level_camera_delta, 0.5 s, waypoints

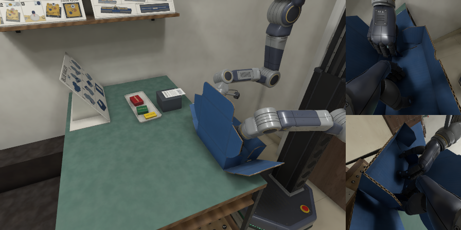R 147 548 679, -50 86 -10, 18 -1 -98, 0, tips 16 40 124, 21 54 126, 4 52 125, -13 49 122, -28 51 109. L 220 570 575, 0 100 0, 66 0 -76, 55, tips 15 -12 124, 21 -82 125, 4 -81 124, -12 -82 122, -27 -84 109. Base. Camera 1387, -1 57 82, 100 2 0

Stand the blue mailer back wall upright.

R488499494501502499500t506539477i498475487m501489494r501494497l500500500 L485493466502502500497t500499501i500503500m500500500r500500500
